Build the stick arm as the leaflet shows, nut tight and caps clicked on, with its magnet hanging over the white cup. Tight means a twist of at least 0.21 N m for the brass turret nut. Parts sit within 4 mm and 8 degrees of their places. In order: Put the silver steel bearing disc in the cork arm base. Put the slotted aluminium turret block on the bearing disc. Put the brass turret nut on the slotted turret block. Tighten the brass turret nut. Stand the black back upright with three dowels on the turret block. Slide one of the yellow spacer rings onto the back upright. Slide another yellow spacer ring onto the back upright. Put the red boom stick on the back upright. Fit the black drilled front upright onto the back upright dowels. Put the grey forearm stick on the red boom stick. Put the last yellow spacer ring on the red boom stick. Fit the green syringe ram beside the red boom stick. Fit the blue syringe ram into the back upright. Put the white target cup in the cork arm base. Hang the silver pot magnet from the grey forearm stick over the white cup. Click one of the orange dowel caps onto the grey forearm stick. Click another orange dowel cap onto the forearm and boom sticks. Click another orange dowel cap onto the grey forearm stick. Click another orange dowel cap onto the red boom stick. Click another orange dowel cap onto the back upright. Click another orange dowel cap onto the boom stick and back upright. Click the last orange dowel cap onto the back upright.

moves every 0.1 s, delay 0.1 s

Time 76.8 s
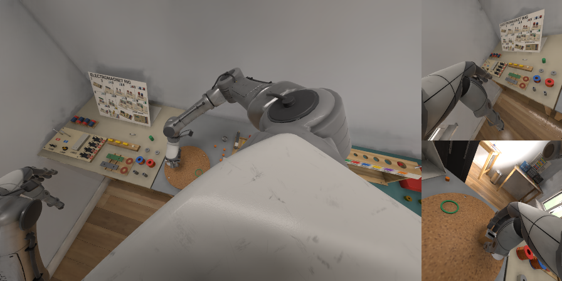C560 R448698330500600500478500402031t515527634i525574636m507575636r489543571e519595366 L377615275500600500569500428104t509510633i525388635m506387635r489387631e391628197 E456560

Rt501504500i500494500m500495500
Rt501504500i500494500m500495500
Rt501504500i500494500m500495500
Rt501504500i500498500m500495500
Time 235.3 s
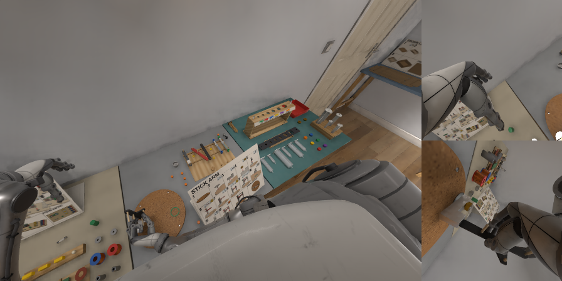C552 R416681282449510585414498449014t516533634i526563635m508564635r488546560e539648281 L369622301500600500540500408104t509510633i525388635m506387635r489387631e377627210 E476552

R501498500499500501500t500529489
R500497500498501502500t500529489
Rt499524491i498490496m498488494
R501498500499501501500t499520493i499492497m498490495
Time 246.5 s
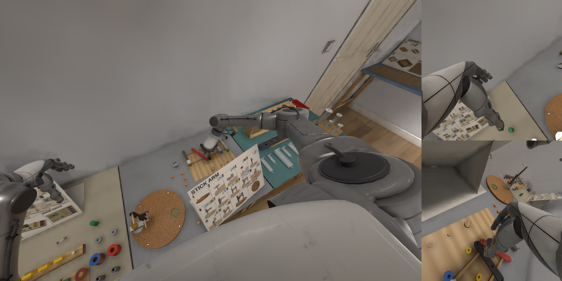C552 R499695376495600504438501422012t516531622i518571624m507547580r489543571e566600346 L369622300500600500540500408104t509510633i525388635m506387635r489387631e377627209 E476552

R508534506497499496500
R502522500
R500508498
hold
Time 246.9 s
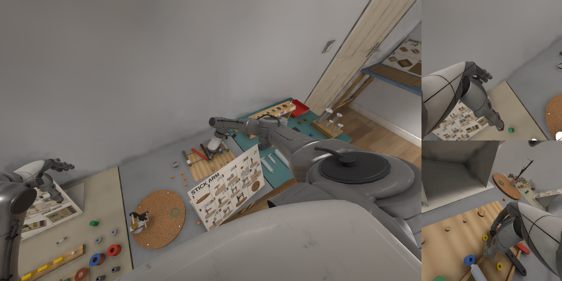C552 R502707378499600499439498421012t516531622i518571624m507547580r489543571e556606344 L369622300500600499540500408104t509510633i525388635m506387635r489387631e377627209 E476552

hold
hold
hold
hold
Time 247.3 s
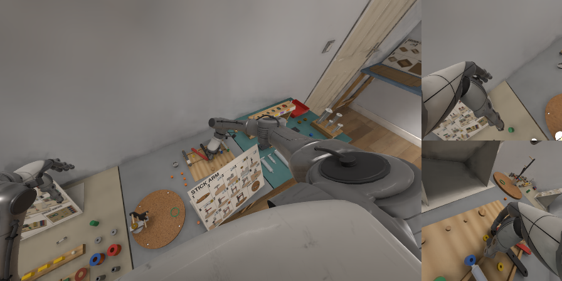C552 R502707378500600500439500421012t516531622i518571624m507547580r489543571e556606344 L369622300500600500540500408104t509510633i525388635m506387635r489387631e377627209 E476552

hold
hold
hold
R501506498500499500500
R501513498
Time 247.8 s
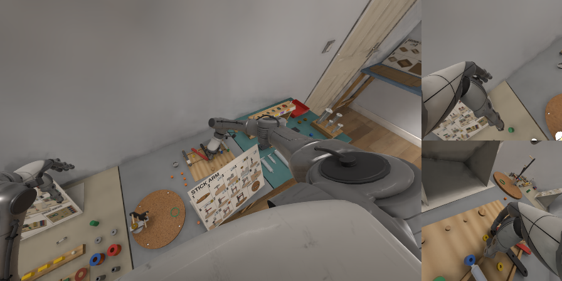C552 R502707379500600500439500421012t516531622i518571624m507547580r489543571e555607344 L369622300500600500540500408104t509510633i525388635m506387635r489387631e377627209 E476552

R500513498
R500509499
R501507499
R501506498
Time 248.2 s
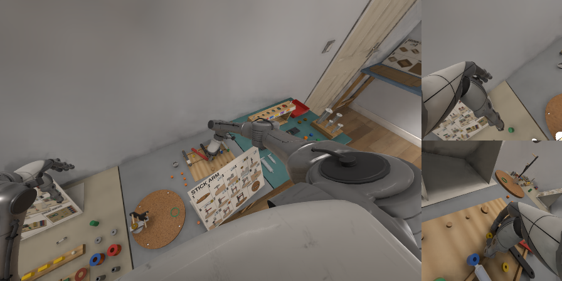C552 R502713378500600500439499421012t516531622i518571624m507547580r489543571e550609342 L369622300500600499540500408104t509510633i525388635m506387635r489387631e377627209 E476552

R501503498
hold
Ri499501501
hold
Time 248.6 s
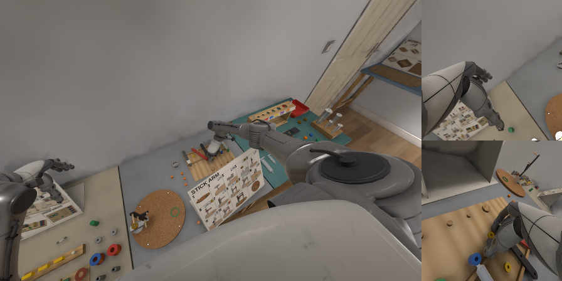C552 R502714379500600500439500420011t516531622i518570623m507547580r489543571e547610342 L369622300500600500540500408104t509510633i525388635m506387635r489387631e377627209 E476552

hold
R501500499
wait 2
Rt500502500i499500501
Rt501505500i500496501
R501499499
R501496499t501505500i501496500
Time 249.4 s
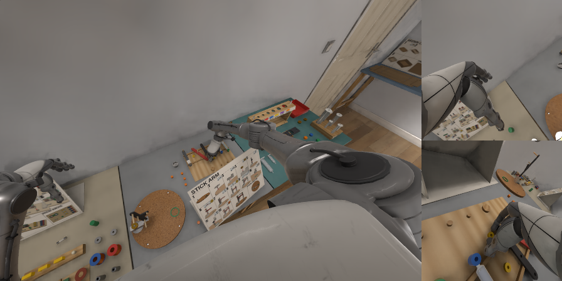C552 R502714378500600500439500420006t517535622i518568624m507547580r489543571e547610342 L369622300500600500540500408104t509510633i525388635m506387635r489387631e377627209 E476552

R502492499t501505500i501495500
R501487499t501505500i501495500e511491506
R501485498t501505500i500495500
R501489499t501505500i500495500
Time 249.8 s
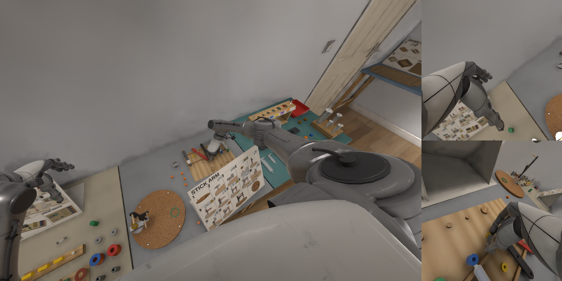C552 R502710378500600500439500420000t518540622i519563624m507547580r489543571e552608343 L369622300500600500540500408104t509510633i525388635m506387635r489387631e377627209 E476552

R501495499t501505500i500495500
Rt501504500i501495500
Rt500501500i500499500
Rt501504499i501495498m500500499r500500499
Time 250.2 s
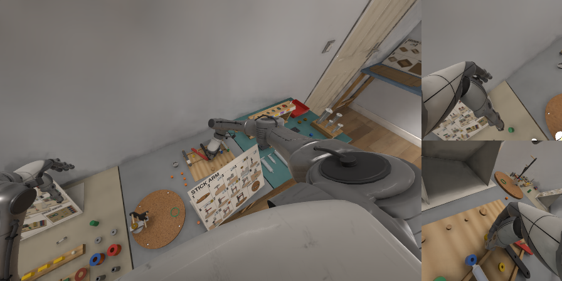C552 R502709378500600500439500421000t519545623i519559624m507547580r489543571e554606344 L369622300500600499540500408104t509510633i525388635m506387635r489387631e377627209 E476552

Rt501507497i501493496m500500496r500500497
R501496498t500505498i501495497m500500497
R501493498t499497499i500503499m500500499r500500499
R501493499t498488500i499510500m500500502r500500502
Rt497485500i498513500
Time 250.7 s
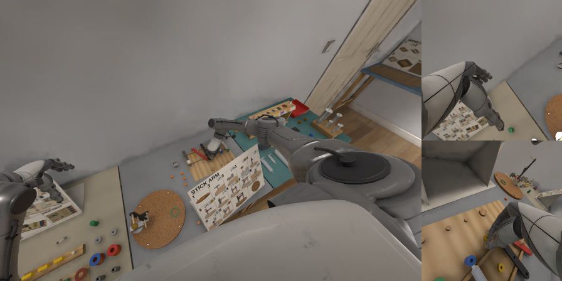C552 R502707378500600500439500420000t519545622i520558623m507547577r489543569e556605344 L369622300500600500540500408104t509510633i525388635m506387635r489387631e377627209 E476552

R500498499t498489501m500500502r500500502
Rm500500502
Ri500501500
Rt500499500
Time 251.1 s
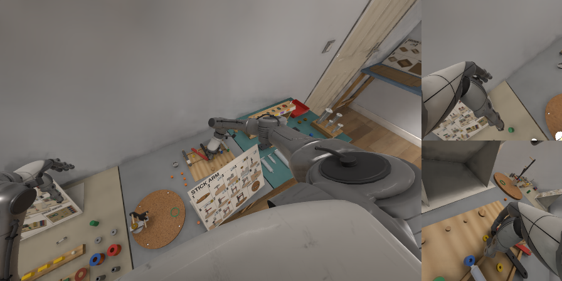C552 R502707378500600500439500420011t516531623i518571623m507547580r489543571e556605344 L369622300500600500540500408104t509510633i525388635m506387635r489387631e377627209 E476552

hold
hold
R501505499
R500512499
R500513499500501499500
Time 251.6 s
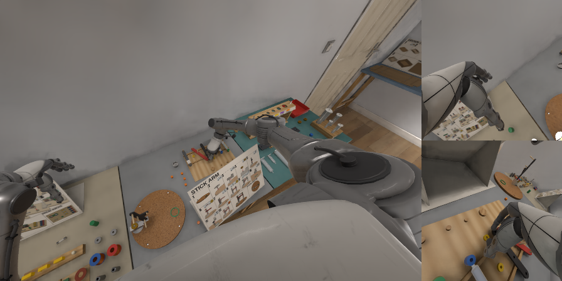C552 R502709378500600500439500421012t516531622i518571623m507547580r489543571e553607344 L369622300500600500540500408104t509510633i525388635m506387635r489387631e377627209 E476552

R500510499
R501507499
R501505498
R501502498
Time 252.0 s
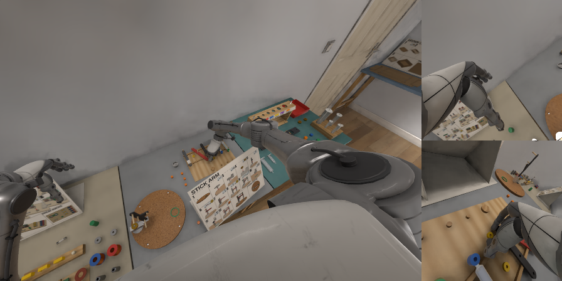C552 R502713378501600500439500421012t516531622i518571623m507547580r489543571e549609342 L369622300500600500540500408104t509510633i525388635m506387635r489387631e377627209 E476552

hold
hold
R501500499
R501501499
hold
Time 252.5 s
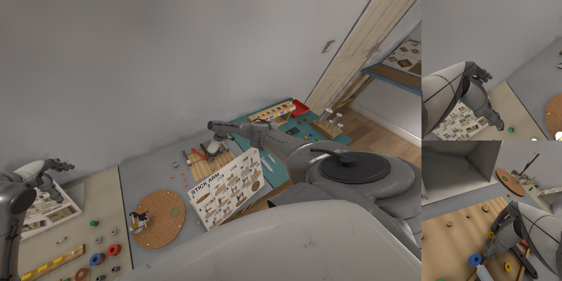C552 R502714378501600500439500421012t516531622i518571623m507547580r489543571e548609342 L369622300500600500540500408104t509510633i525388635m506387635r489387631e377627209 E476552

hold
hold
Ri499500501
R501499499
hold
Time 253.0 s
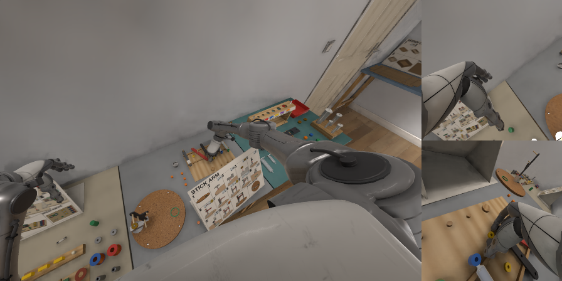C552 R502714378501600500439500421012t516531622i518570623m507547580r489543571e547609342 L369622300500600500540500408104t509510633i525388635m506387635r489387631e377627209 E476552

hold
Rt500502500i500499501
Rt501505500i501495501
Rt501505500i501495500
Rt501505500i501495500
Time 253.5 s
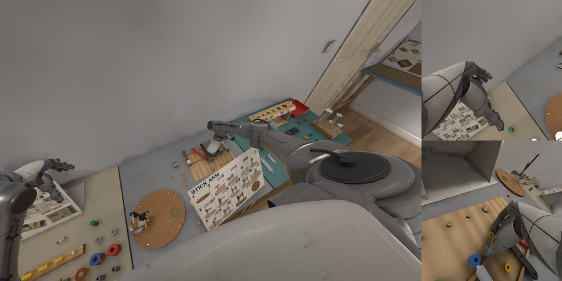C552 R502714378500600500439500421008t517533622i518568624m507547580r489543571e548609342 L369622300500600500540500408104t509510633i525388635m506387635r489387631e377627209 E476552

Rt501505500i500495500
Rt501505500i500495500
Rt500502499i500499499
Rt500504498i500496498m500500497r500500498
Rt500504498i501496498r500500497
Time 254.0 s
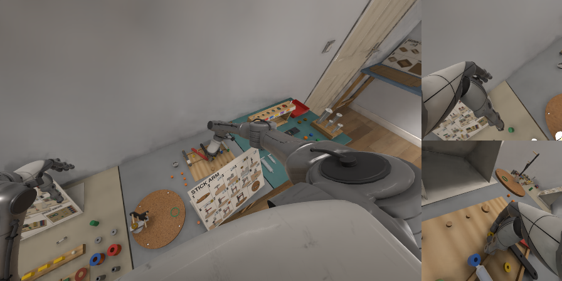C552 R502714378501600500439500421003t517537623i519565624m507547580r489543571e548609342 L369622300500600500540500408104t509510633i525388635m506387635r489387631e377627209 E476552

Rt500505498i501495498m500500496r500500497
Rt500505499m500500497r500500497
Rt500505499m500500497r500500497
Rt500505499m500500497r500500497
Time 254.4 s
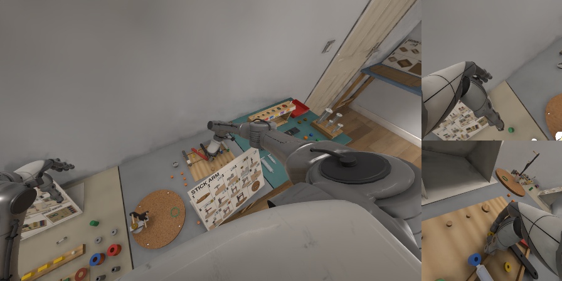C552 R502714378501600500439500421002t517537622i519564623m507547576r489543568e548609342 L369622300500600500540500408104t509510633i525388635m506387635r489387631e377627209 E476552

hold
Rt500505499m500500497r500501498
Rt500504499i500497499
Rt500501500i500499500m500500501r500500501
Rt500499500i500501500
Rr500499501
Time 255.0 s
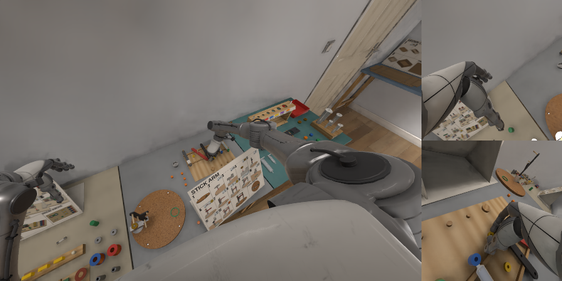C552 R502714378501600500439500421002t517537622i519565623m507547572r489544565e548609342 L369622300500600500540500408104t509510633i525388635m506387635r489387631e377627209 E476552

Rt500499500i500501500
Rt500499500i500501500
Rt500498500i500502500
Rt500498500i500502500
Rt500498500i500502500
R501500499t500498500
hold
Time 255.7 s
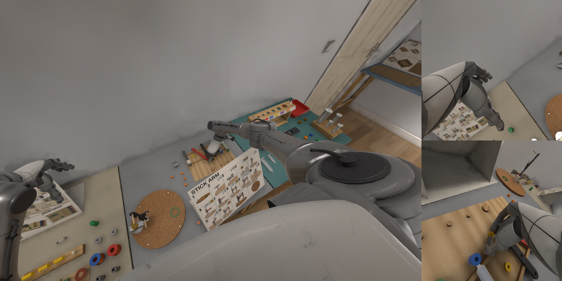C552 R502714378501600500439500421006t517535622i519567623m507547574r489543565e547609342 L369622300500600500540500408104t509510633i525388635m506387635r489387631e377627209 E476552

R501500499
Ri499501501
hold
Ri499502501
hold
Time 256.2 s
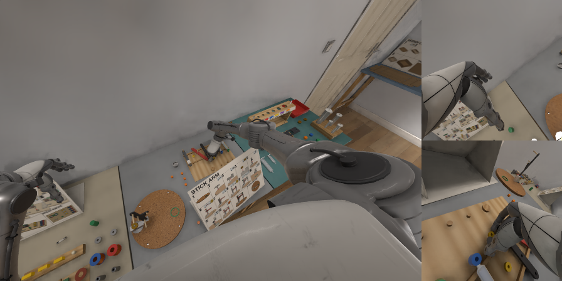C552 R502714379501600500439500421007t517534622i518568622m507547574r489543565e547609342 L369622300500600500540500408104t509510633i525388635m506387635r489387631e377627209 E476552

hold
Ri500502502
Rt500499501
hold
Rt500500501i499501502m500500507r500500506
Rt501504500i500497501
R501500499t501505500i500496501
R501500499t501506500i500496501
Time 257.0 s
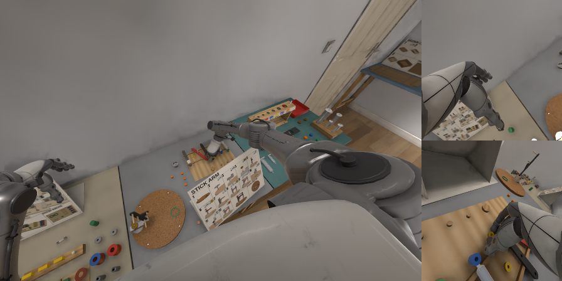C552 R502714379501600500439500421005t517535623i519566623m507547580r489543571e547609342 L369622300500600500540500408104t509510633i525388635m506387635r489387631e377627209 E476552

Rt500501500i500499500
Rt500503498i500497498m500500499r500500499
Rt501505498i501496498m500500496r500500497
hold
Rt500505499m500500496r500500497
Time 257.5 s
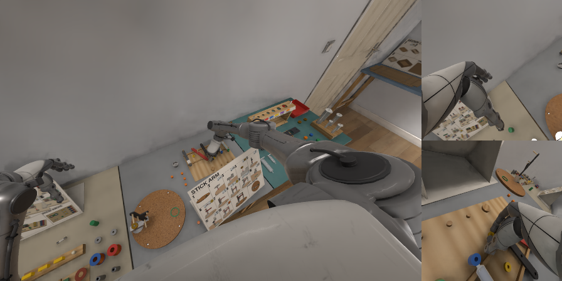C552 R502714378501600500439500421002t518537622i519565623m507547579r489543570e547609342 L369622300500600500540500408104t509510633i525388635m506387635r489387631e377627209 E476552

Rt500505499i500496499m500500497r500500497
R501498498t500505499m500500497r500500497
R501496498m500500497r500500497
R501495499t500505498m500500497r500501498
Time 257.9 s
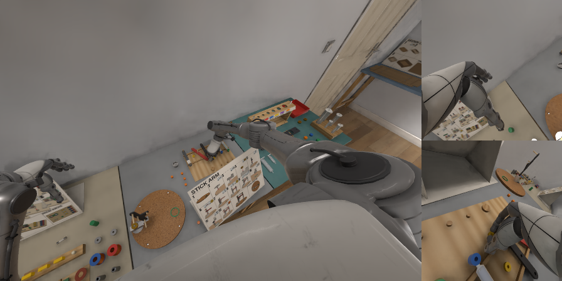C552 R502714378501600500439500421002t518538623i519565623m507547574r489543566e548609342 L369622300500600500540500408104t509510633i525388635m506387635r489387631e377627209 E476552

R501493499t500503498i500498499m500501498r500501498
R500489498t500502499r500501499
R501487498t500502499r500501500
R501490499m500500501
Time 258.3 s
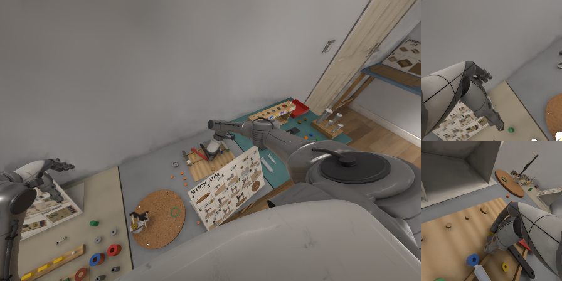C552 R502710378501600500439501421001t518539622i519565623m507548571r489545564e553607343 L369622300500600500540500408104t509510633i525388635m506387635r489387631e377627209 E476552

hold
hold
hold
hold
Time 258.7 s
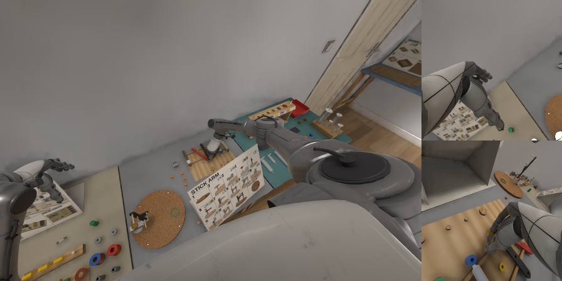C552 R502709378501600500439500421001t518538622i519564623m507548572r489545564e554607343 L369622300500600500540500408104t509510633i525388635m506387635r489387631e377627209 E476552

hold
Rt500502499m500500501r500499501
hold
hold
R506497493
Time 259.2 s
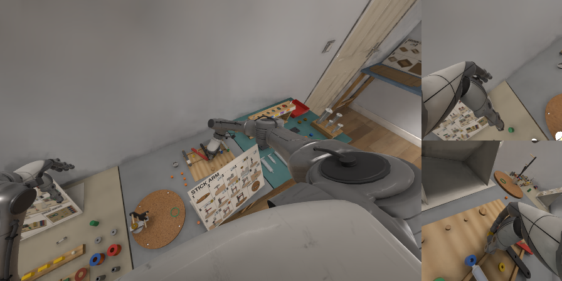C552 R502709378501600500439500421001t518538622i519564623m507548573r489544565e554607343 L369622300500600500540500408104t509510633i525388635m506387635r489387631e377627209 E476552

R512494486e524495501
R519492480e535492500
R522491476e538492497
R523492475t500503500i501496499e536493494
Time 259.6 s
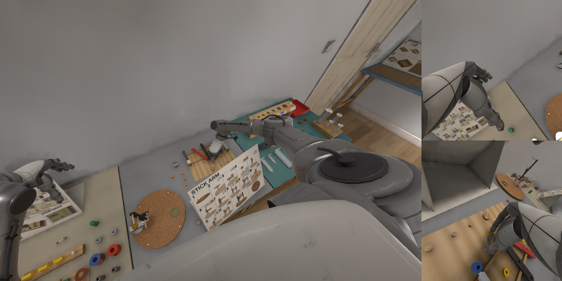C552 R506707373501600500439501421001t518538622i519564623m507548573r489544565e565604343 L369622300500600500540500408104t509510633i525388635m506387635r489387631e377627209 E476552

R521495478t500503500m500500499r500501499e529495494
R514503486t500503500e513501495
R506511493t499502499i500498499e498507496
R502512497t500503499
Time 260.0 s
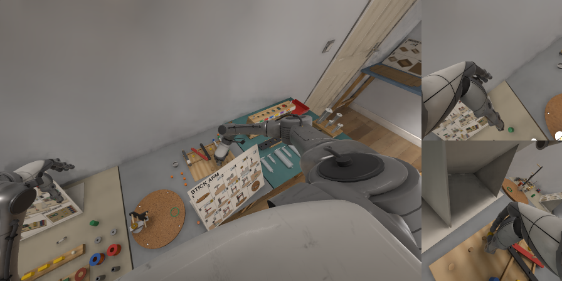C552 R514706365501600500439501421001t518538623i519564623m507548572r489545564e577602341 L369622300500600500540500408104t509510633i525388635m506387635r489387631e377627209 E476552

R500510498t500504499i500497499
R500506499t500504499m500500501
R501504499t500504499i501496499r500500501
Rt500503499
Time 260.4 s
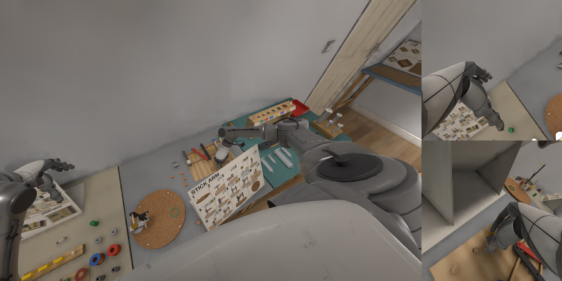C552 R515711364501600500439500421001t518539623i519564624m507548572r489545564e575605340 L369622300500600499540500408104t509510633i525388635m506387635r489387631e377627209 E476552

Rt500502499i501497499
Rt500501500i500499500r500500499
Rt500499500i499501500r500500499
hold
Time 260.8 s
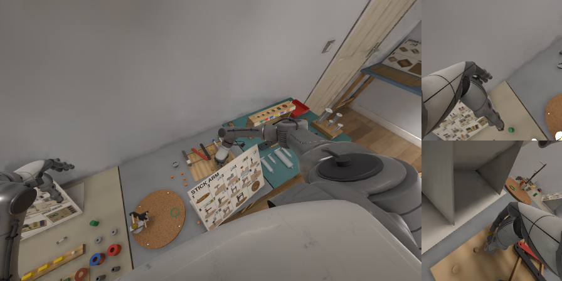C552 R515711364501600500439500421001t518539623i519564624m507548573r489545565e575605340 L369622300500600500540500408104t509510633i525388635m506387635r489387631e377627209 E476552

Rt500498500i500502500
Rt500497500i500502500m500500501r500500501
Rt499494500i499505500m500499503r500499504
R500499499t499492500i499508500m499499505r500499505
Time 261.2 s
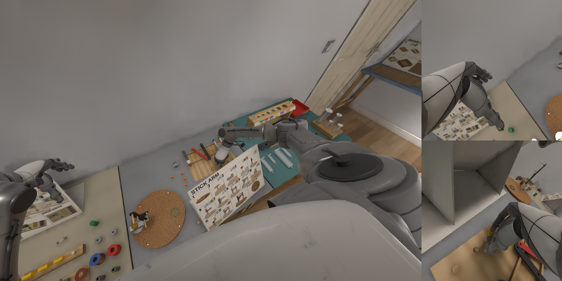C552 R515711364501600500439500421004t517537623i519566624m507548573r489545564e575605340 L369622300500600499540500408104t509510633i525388635m506387635r489387631e377627209 E476552

Rt499491500i499509500m499500505r500499505
hold
Rm500500502r500499502
hold
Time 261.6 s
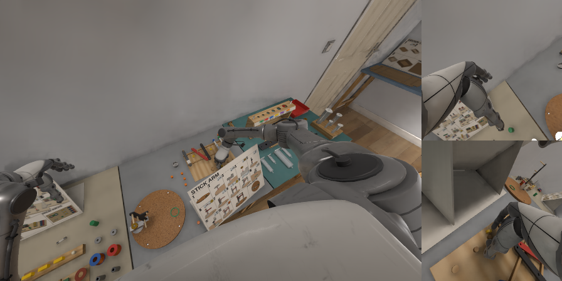C552 R515711364501600500439500421018t516527623i517576624m506547579r489544570e575605340 L369622300500600500540500408104t509510633i525388635m506387635r489387631e377627209 E476552

Rm500500501r500500501
R500495499
R500490499
R501486499
